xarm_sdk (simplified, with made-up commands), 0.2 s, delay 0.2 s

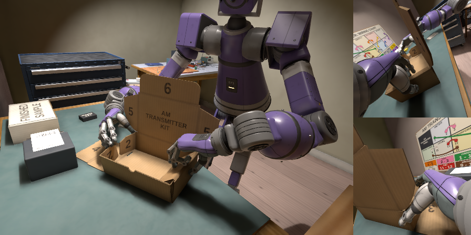R 545 -126 81, 7 87 -49, 94 12 33, 96, tips 16 -16 122, 21 106 124, 4 107 125, -13 107 122. L 526 86 67, 5 -27 -96, -18 94 -28, 34, tips 14 -22 124, 24 -73 126, 6 -69 126, -10 -41 65. Base. Camera 917 334 419, -74 -53 -41, -60 80 5
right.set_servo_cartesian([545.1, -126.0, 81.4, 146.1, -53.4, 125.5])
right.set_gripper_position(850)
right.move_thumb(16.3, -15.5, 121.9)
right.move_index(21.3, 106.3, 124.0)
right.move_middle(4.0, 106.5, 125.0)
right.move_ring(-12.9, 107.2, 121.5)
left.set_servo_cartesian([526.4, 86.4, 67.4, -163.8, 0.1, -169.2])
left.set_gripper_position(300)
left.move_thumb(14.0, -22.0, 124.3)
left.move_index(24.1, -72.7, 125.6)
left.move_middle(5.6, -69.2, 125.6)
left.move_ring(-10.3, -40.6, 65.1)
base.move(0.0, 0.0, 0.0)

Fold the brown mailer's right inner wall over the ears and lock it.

right.set_servo_cartesian([546.0, -124.4, 81.7, 146.2, -53.4, 126.1])
right.set_gripper_position(808)
right.move_thumb(14.3, -10.0, 123.4)
right.move_index(21.3, 106.3, 124.2)
right.move_middle(3.9, 107.1, 125.0)
left.set_servo_cartesian([526.3, 86.2, 67.2, -163.7, 0.0, -169.2])
left.set_gripper_position(265)
left.move_thumb(15.1, -25.4, 123.5)
left.move_middle(6.0, -67.1, 124.7)
left.move_ring(-10.3, -40.5, 64.2)
base.move(0.0, 0.1, 0.0)
